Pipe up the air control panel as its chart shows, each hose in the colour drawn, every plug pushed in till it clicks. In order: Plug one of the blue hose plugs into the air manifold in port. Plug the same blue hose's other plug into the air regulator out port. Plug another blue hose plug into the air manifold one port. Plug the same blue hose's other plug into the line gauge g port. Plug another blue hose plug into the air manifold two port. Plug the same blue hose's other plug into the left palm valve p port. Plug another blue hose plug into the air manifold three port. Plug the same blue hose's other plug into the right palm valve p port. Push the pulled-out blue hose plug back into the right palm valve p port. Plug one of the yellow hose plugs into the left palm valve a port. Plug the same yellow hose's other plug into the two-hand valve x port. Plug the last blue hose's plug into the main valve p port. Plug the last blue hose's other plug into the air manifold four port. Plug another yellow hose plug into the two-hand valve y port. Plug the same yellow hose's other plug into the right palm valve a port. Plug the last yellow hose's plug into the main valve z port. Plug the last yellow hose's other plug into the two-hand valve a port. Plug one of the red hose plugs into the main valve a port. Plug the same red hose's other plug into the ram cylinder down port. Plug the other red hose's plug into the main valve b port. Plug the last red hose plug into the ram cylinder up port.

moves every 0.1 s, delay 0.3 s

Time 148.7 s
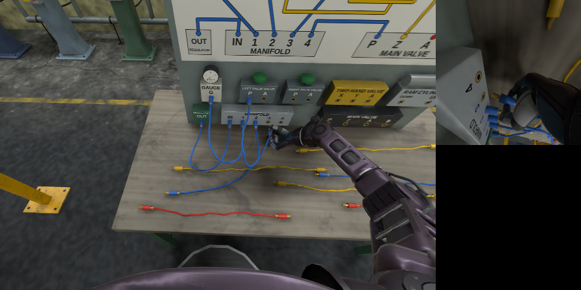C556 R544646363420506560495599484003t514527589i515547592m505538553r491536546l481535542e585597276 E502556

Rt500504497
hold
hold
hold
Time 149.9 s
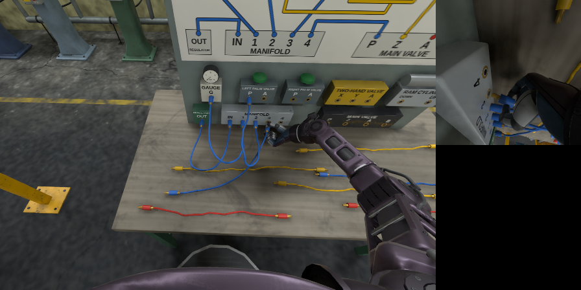C556 R542645366420506560495599484004t514526590i515547592m505538552r491536546l481535542e583597279 E502556

hold
hold
hold
hold
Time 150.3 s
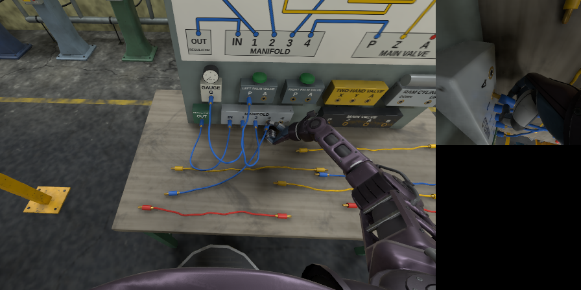C556 R541645368420506560495599484004t514526590i515547592m505538552r491536546l481535542e581597281 E502556

R502500501502500500500
R504501502504500499500
R506501502505500499500t500507496i503486491m500500501
R506501503505500500500t502513494i504482489r500500501
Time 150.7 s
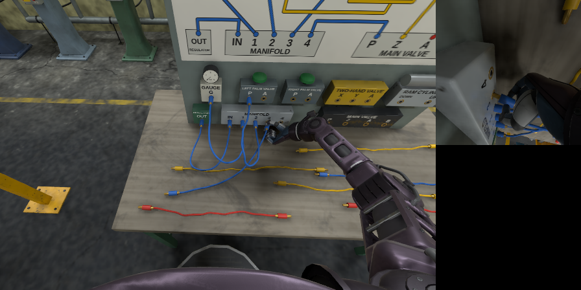C556 R542645368420506560495599484004t514526590i515547592m505538552r491536546l481535542e581597281 E502556

R505500505t503516492i505480487
R503499507500501500500t503519489i505477483
R501498509t504521487i506476480
R501498509498500500500t505523485i507474477
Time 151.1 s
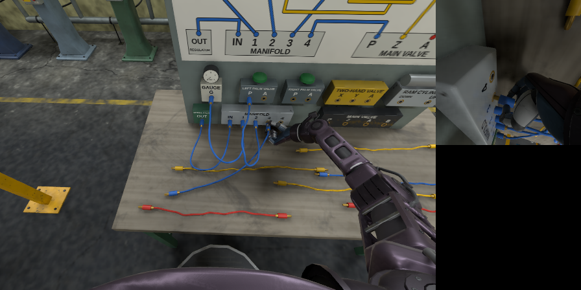C556 R543646369420503560496599490004t513526590i515547593m505538552r491536546l482535542e580598281 E502556

R502498510497500500500
R502498512496501500500
R502499512496501500500t506523486
R502499510
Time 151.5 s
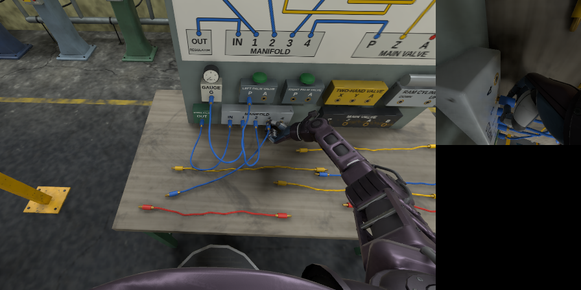C556 R544646371420503559495599489003t512527590i515547593m505538553r491536547l482535542e578597284 E502556

R502499509499501499500
hold
hold
hold
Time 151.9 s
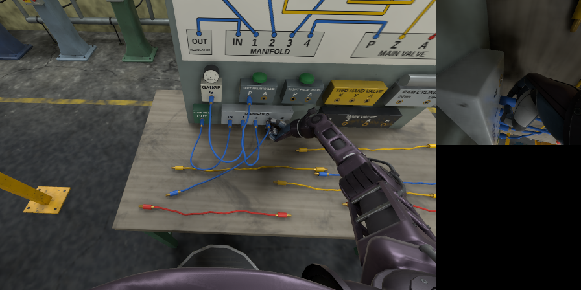C556 R544646373419506559495599484003t511527590i515547593m505539552r491537547l481535542e576596288 E502556

R501500502503501500500
R501500496506501500500
R501500494
R501499495502500500500
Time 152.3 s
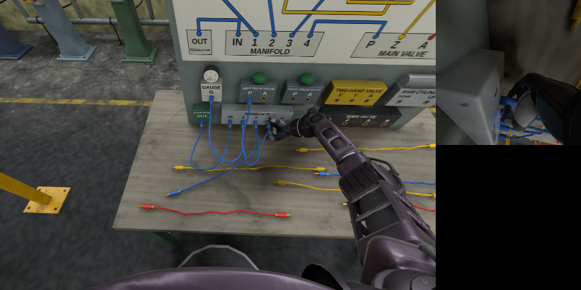C556 R544646373420506559496598483003t511527590i515547593m505539552r491537547l481535542e576596288 E502556

R501499495t505524484i507473476
hold
hold
Rt504524485i506475478
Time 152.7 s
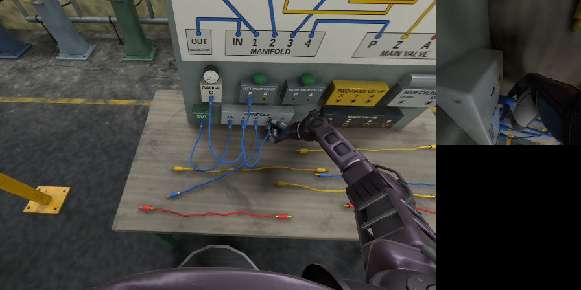C557 R544646370420503560495599489003t513527590i515547593m505538552r491536547l482535542e579597282 E502556

Rt503517490i505481484m500499502r500500501l501499502
Rt502504497i501498495m500500505r500499503l501499503
Rt501493500i499511498m500499508r500498507l501498506
R501500496t500491500i499513498m500499505r500498505l500499504
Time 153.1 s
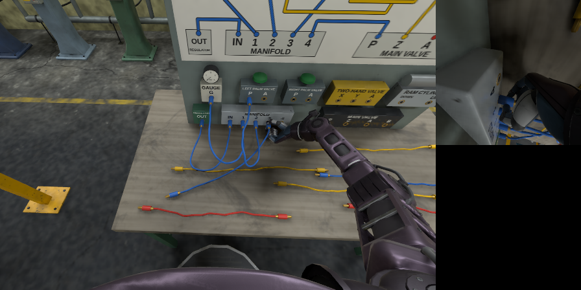C557 R544646370420503560495599489003t513527591i515547593m505538553r491536547l482535542e579597282 E502556

Rt499491500i498512498m500500505
Rt499496500i499505500m500500503r500500504l500500502
Rt500499500r500500504
R500499498t500501500i500499501r500500505
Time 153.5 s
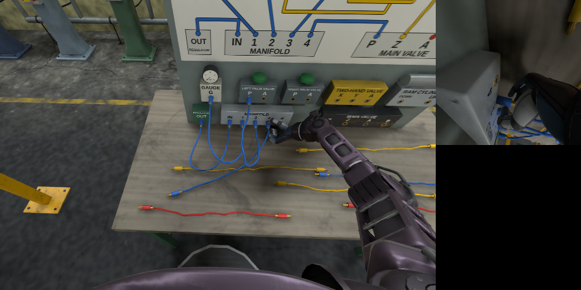C556 R544646370420503560495599489015t514520591i514558591m505537560r491534553l482533548e579597282 E502556

R509498491501500499500i500499500l500500501
R518496483502499499500
R519490472505496497500r501500500
R512482465508492494500r500500499e535489467
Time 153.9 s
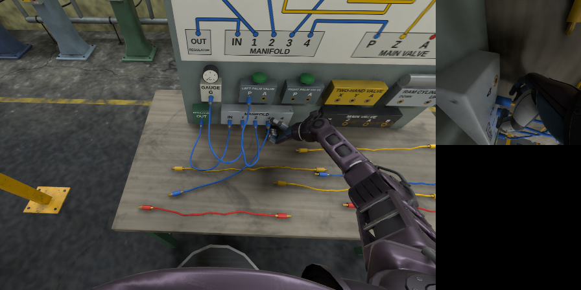C556 R545646369420503560495599489019t514518591i514561592m505537562r491534557l482533549e579597282 E502556

R502476463511489492500r500500498e535484467
R495473464513487491500
R490472467513487491500
R488471470513487491500r500500499
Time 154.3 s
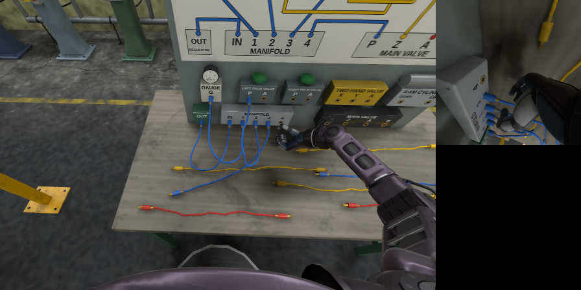C556 R551641358416504555502600496018t514518591i514561591m505537562r492534557l482533550e589596272 E502556

R485471473513487491500
R483472474513486490500
R481473475513486490500
R479474476513487491500
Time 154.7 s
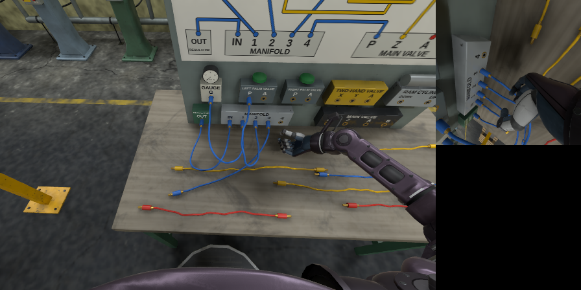C556 R547630345409506541514598515018t514518591i514561591m505537562r492534556l482533550e600588261 E502556

R477476477513487491500
R475477476513487491500
R474481476513487491500
R472484476513487491500
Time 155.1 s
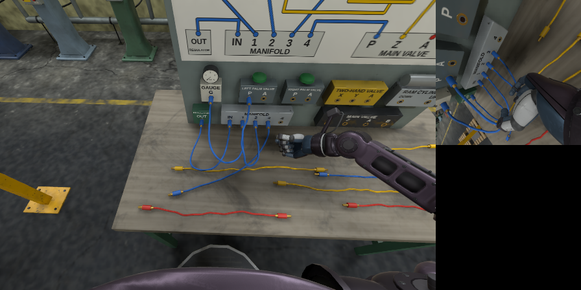C556 R540620335404513525522591536018t514518591i514561591m505537562r492534556l482533550e606581256 E502556

R470488477513487491500
R468492477513487491500
R466496478513487491500
R466500479513488491500
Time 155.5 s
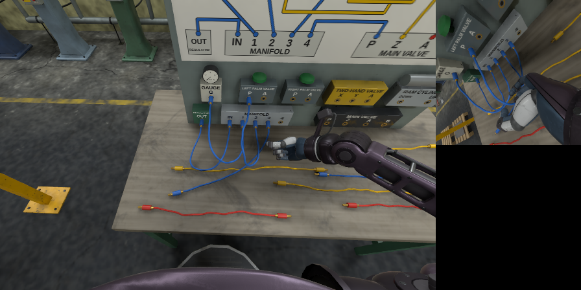C556 R529613325403523512525579556018t514518591i514561591m505537562r492534556l482533550e608577254 E502556

R466504482513488491500
R464507483513487490500
R464511485512487490500
R464515487513487490500
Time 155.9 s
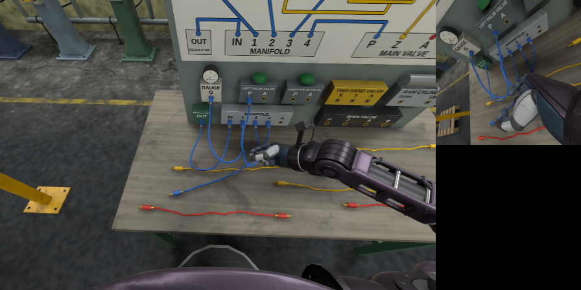C556 R517612316406534500524564573018t514518591i514561591m505537562r492534556l482533550e606581256 E502556

R466518490513488491500e478524513
R466521491513488491500
R467523494513488490500
R467525496513487490500
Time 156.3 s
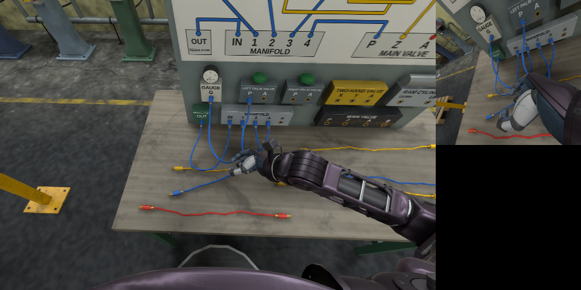C556 R503618310412547491517547587018t514518591i514561591m505537562r492534556l482533550e598592261 E502556

R469525499513487490500
R470527501513488490500
R471528503513488490500
R472529505513488491500
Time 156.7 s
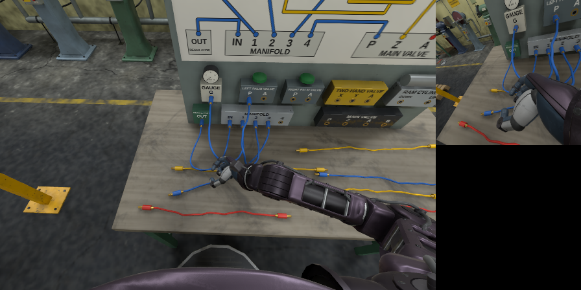C556 R491627308421560487506529596018t514518591i514561591m505537562r492534556l482533550e588602266 E502556

R472530506513488491500e475509513
R473530506512488491500
R474531503511489491500
R476530499510491492500
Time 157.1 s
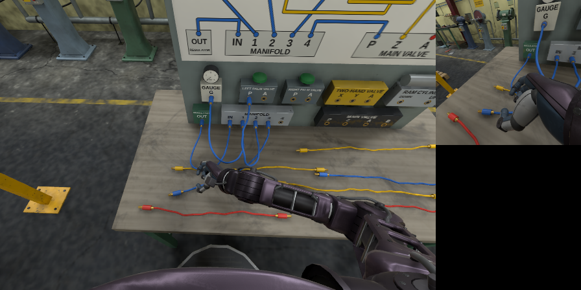C556 R480639310433573486492511599018t514518591i514561591m505537562r492534556l482533550e577608270 E502556

R484520497507494495500
R493508498
hold
hold
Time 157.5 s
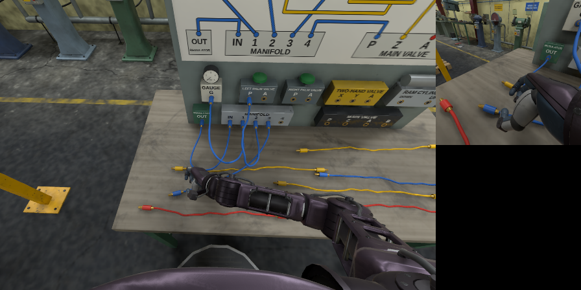C556 R470652310443582488478498597018t514518591i514561591m505537562r492534556l482533550e567612274 E502556

hold
R491508497500503500500
R483517495500505500500
R482520494500505500500
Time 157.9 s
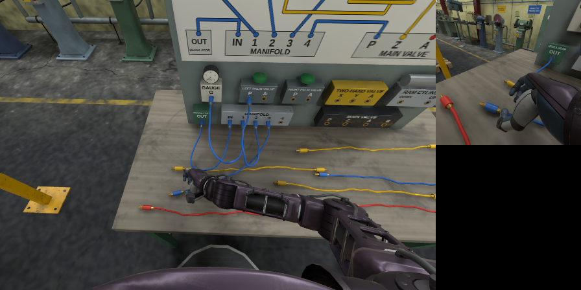C556 R470653310444582489477497597018t514518591i514561591m505537562r492534556l482533550e565613274 E502556

R486518496500503500500
R491516497
R495513499
R498508499
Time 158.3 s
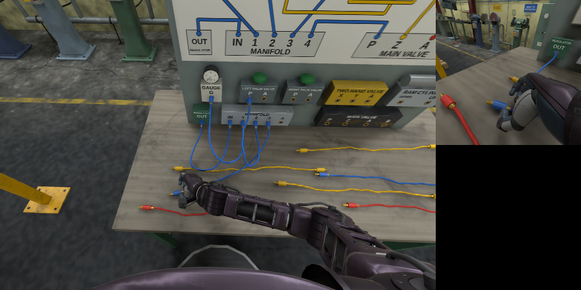C556 R464659309443582492482497598018t514518591i514561591m505537562r492534556l482533550e559617270 E502556

R499503500
hold
Rt501505500i501495500
hold
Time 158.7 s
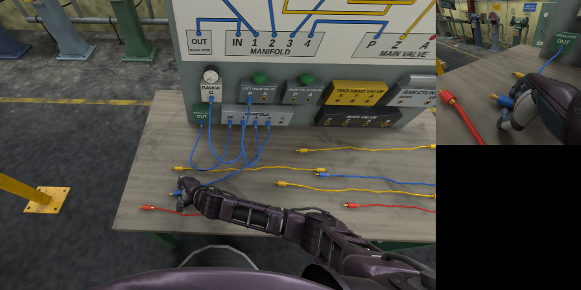C556 R463663309443582492482497598018t514518591i514561591m505537562r492534556l482533550e556619268 E502556

Ri501495500
Ri500495500
Rt500501500i500495500
Rt500502500i500495500
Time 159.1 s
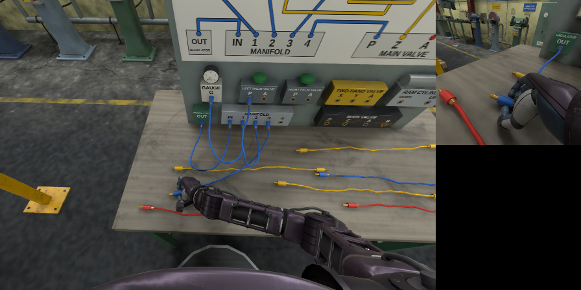C556 R463663309443582492482497598012t514522591i515556591m505537562r492534556l482533550e556619268 E502556

Rt500503500i501495500
Rt500499500i501495500
Rt501504498i501496498
Rt502515493i503487492m500500498r500500498l500500499
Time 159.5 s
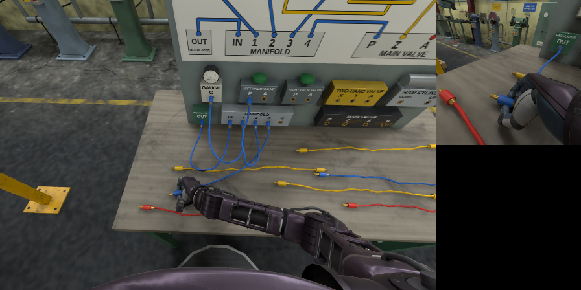C556 R463663309443582492482497598007t514524591i515551592m505537562r492534556l482533550e556620268 E502556

Rt503524487i504481485m500500497l500500498
Rt503525484i505479483r500500497l501500498
Rm500500497l501501498
Rt503524485i505479484r500500498l501500498
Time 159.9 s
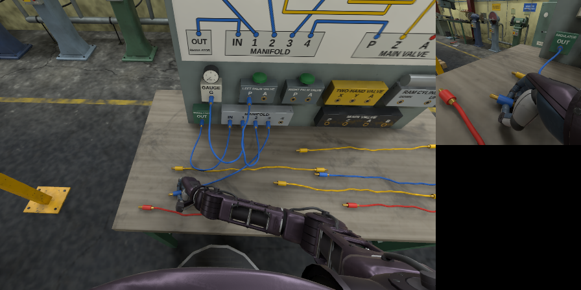C556 R463663309444582492482497598004t515526590i515548591m505537561r492534555l482533549e556619268 E502556

Ri505478484m500500497r500500498l500500498
Rt503521488i504481487r500500498l500500498
Rt502517491i503484491m500500498r500500498
R499500500t501512494i502487494m500500498r500500498l500500498
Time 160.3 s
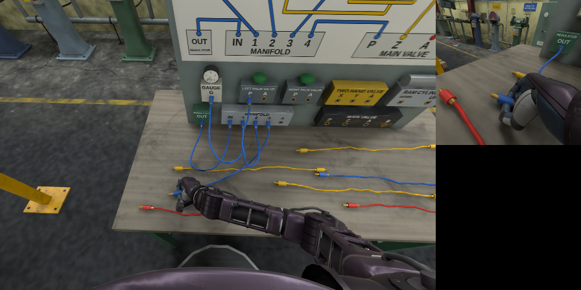C556 R463663309443582492482497598003t515527590i516548591m505537557r492534552l483534547e556619268 E502556

R499497500m500500498r500500498
R500483500498500502500t501513494m500500498r500501498l500501498e506494509
R502466502496499504500e513489516
R509457505492500507500e520484518
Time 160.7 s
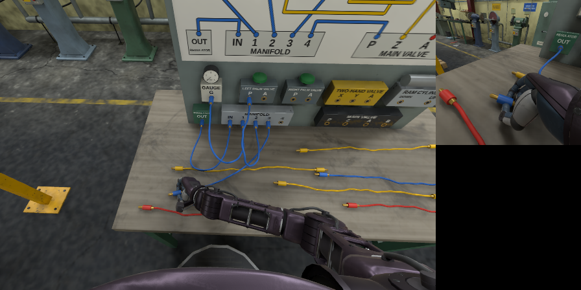C556 R463663308443582492482497598004t515527591i517549592m505537555r492534549l482534544e556619268 E502556

R516455507488502509500t502516491i501485490m500501499r499501499e526480517
R522456510485504510500t503519490i502483488
R524457511483504511500t503521488i502481486r500501499
R526459512483505511500t504523486i505479484r500501499
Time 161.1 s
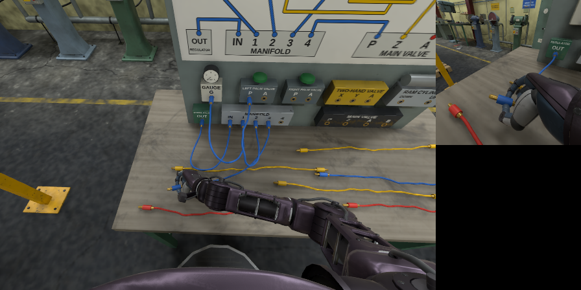C556 R465650309438577486483504598004t514526591i517548592m505537553r492534548l482535543e560616273 E502556

R528460512483507510500t504525484i505477482
R529463513483508509500t504525483i505477481r500501500
R529466513483508508500i506477481e529473504
R531469514484510508500e528473501
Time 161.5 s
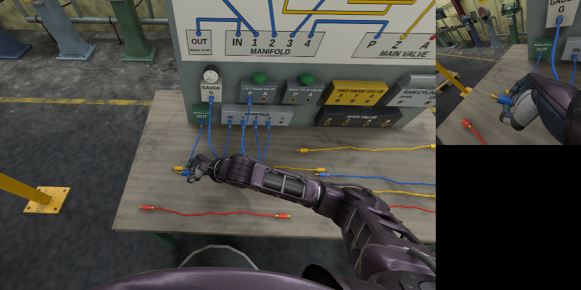C556 R475633313426563475488523596004t514527591i515548592m505538552r492536547l482535543e572607278 E502556

R530473513485510506500
R519483508490507504500
Rt504523485i505478483
Rt504521487i505479485
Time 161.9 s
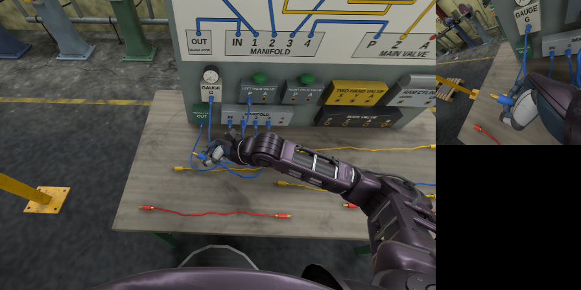C556 R487619319416548473496544590003t514527590i515548592m505538552r492536547l482535543e583596279 E502556

Rt503517491i504483489m500500499r500501499l500501499
Rt502513494i503487493
R500500499i503487492
Rm500500501
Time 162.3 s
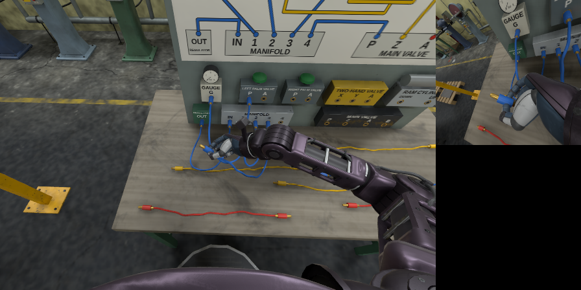C556 R490616320414544474499549587004t514527591i515548592m505538552r492536547l482535543e587593278 E502556

R504497502498501500500
R516489507492506502500
R528483512487511504500
R535482514485513505500
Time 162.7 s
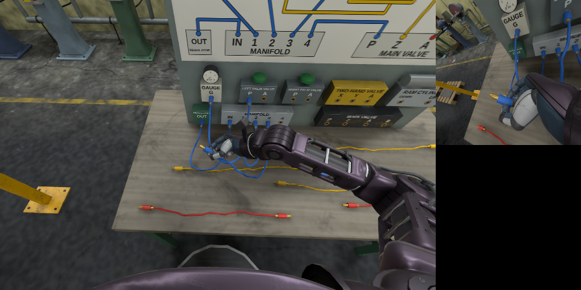C556 R490616320414544474499550587004t514526591i515548592m505538552r492537546l482536542e587593278 E502556

R535484514485514504500
R534487514485514504500
R533490514486515503500
R534492514486515503500
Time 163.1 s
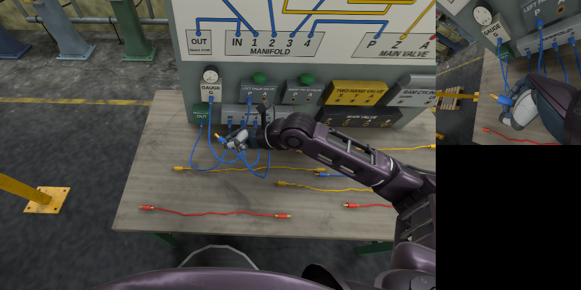C556 R502609325409535480508564577005t514526591i515548592m505538553r492537546l482536542e593588276 E502556

R534494514486515503500
R534496514487516504500
R533498514487516504500
R532500514487516503500
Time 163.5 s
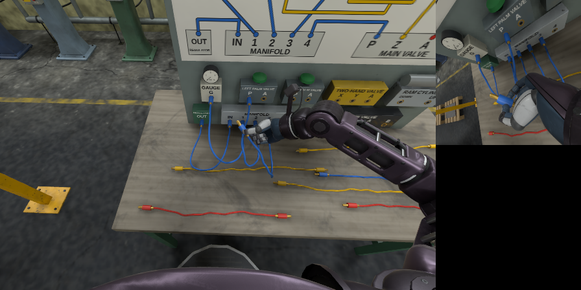C556 R515605331404528493518578560005t514526591i515548592m505538553r492537546l482536542e599582271 E502556

R532502513487516503500
R531504513488517503500t501514493r500499501l500499501
R531505513488517504500
R530506513489517504500
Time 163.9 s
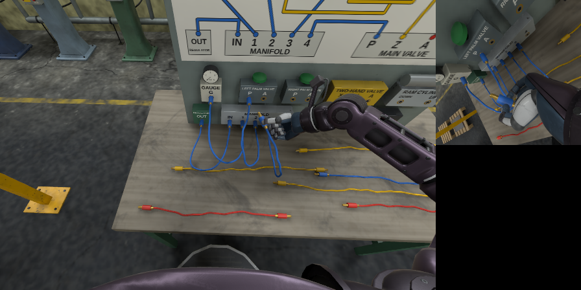C556 R529605338403523510525588539005t514526591i515548592m505538553r492537546l482536542e603578268 E502556

R529507512489517503500t502516492i503485490
R529508512489518503500t503519490i504483488
R528509513489518504500t503521488i504481486
R526510514490517504500t504523486i505479484
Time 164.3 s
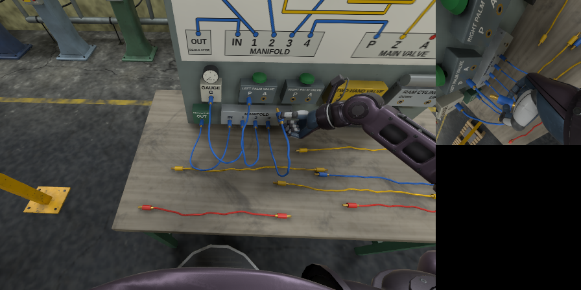C556 R542607343406521529527595518004t514526591i515548592m505538553r492536547l481535543e605576265 E502556

R523510516491515504500t504525484i505477482
R518510519492514503500t505526483i506477481
R512511523493513503500e492503515
R506511527494511502500t505525483
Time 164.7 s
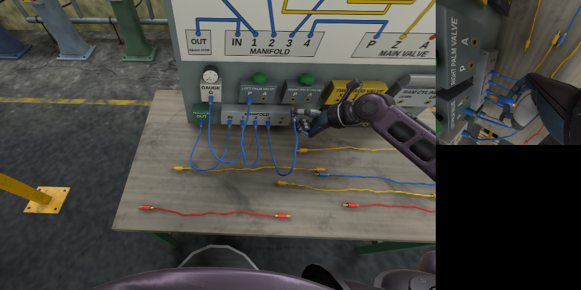C556 R554611349414521547523597498004t513527590i515548592m505538553r492536547l481535543e605575264 E502556

R502509526496508501500
R499505516
hold
R499499499500500500500t504524484
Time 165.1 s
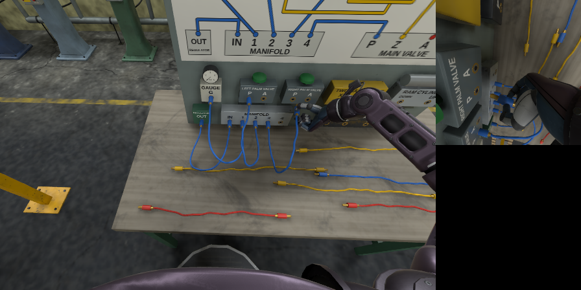C556 R559615360422523558518597485003t514527590i515548592m505538553r492536547l481535543e602577270 E502556

Rt503520488i504480486m500500499r499501499
R499499499t502516492i503484490l500501499
Rt502513494i503487492
hold
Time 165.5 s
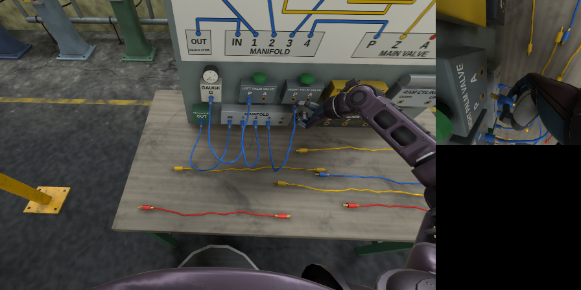C556 R559616362423523559517597484003t514527590i515548592m505538553r492536547l481535543e599578273 E502556

Rl501500500
hold
R499499500
R496500504
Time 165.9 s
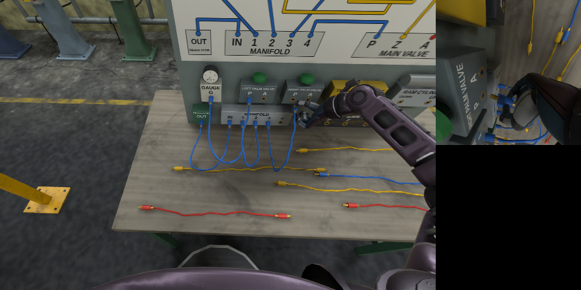C556 R559616362423523559517597484004t513526591i515548592m505538552r491537546l481536542e599578273 E502556

R495501507
R495501508
R498500507
R499499507
R499499506
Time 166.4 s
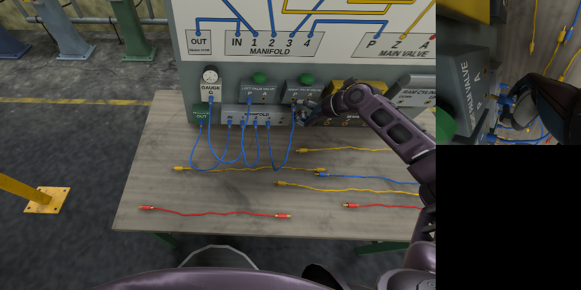C556 R558617364423523559517597484004t513526591i515548592m505538552r491537546l482536542e598579275 E502556

R499499504
hold
Rt503515493i503485491m500500501r500499501l500499501
Rt504518491i504483489
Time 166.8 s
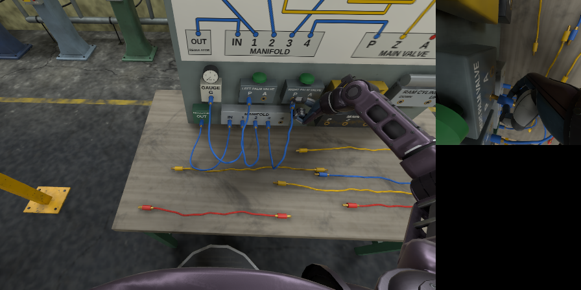C556 R557617367423523559517597484004t513526591i515548592m505538552r491537546l482536542e596579277 E502556

Rt504521488i505481485
R501499501501500500500t504523486i505478483
R503499502502500500500t505525484i506477481
R505499503502500500500
R506498504503500500500t505525483
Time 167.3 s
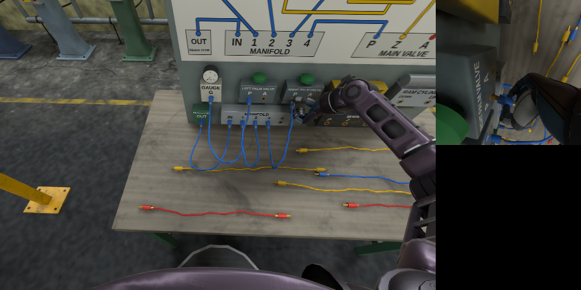C556 R558617367423523559517597484004t513527590i515548592m505538553r491536547l481535543e596579278 E502556

R505498505
R503499507500501500500t506525483i506476481
R501499508
R501498509498501500500
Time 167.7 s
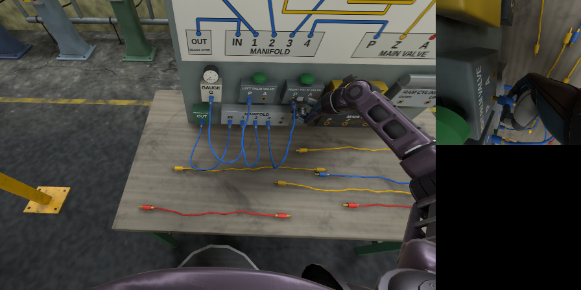C556 R559616368423522559517598486003t512527591i515548592m505538553r491536547l481535543e596580278 E502556

R501498510498501500500
R501498512497501500500
R501499513497502500500
R501499511497502500500
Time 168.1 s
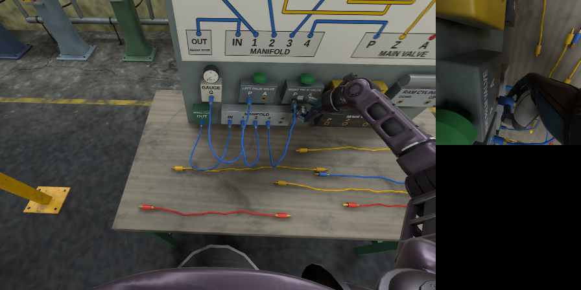C556 R560617370423522559517597485003t511527591i515549592m505538553r491536547l481535543e595580280 E502556

R501499510
hold
hold
R500499509500500499500
